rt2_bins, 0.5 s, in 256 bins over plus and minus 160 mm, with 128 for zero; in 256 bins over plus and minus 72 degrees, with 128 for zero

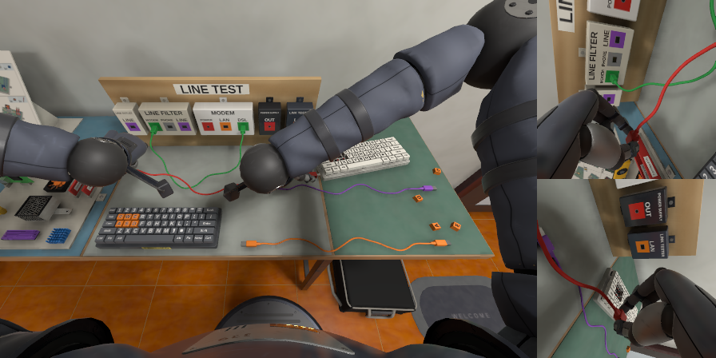R 433 -97 131, 5 -64 -77, 100 9 0, 2, tips 15 35 125, 16 59 127, 6 44 65, -10 41 58, -21 41 53. L 454 348 131, 11 63 -77, -98 17 0, 2, tips 15 -34 124, 16 -59 126, 6 -44 66, -10 -40 59, -21 -39 53. Base. Head 0 54. Camera 123 0 534, 59 0 -81, 0 -100 0

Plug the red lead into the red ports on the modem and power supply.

0 140 139 181 128 128 164 255 128 129 128 128 128 128 128 128 128 127 129 127 128 128 128 137 109 180 128 129 94 254 128 128 128 128 128 128 128 127 126 127 126 127 128 127 127 128 128 128 128 128
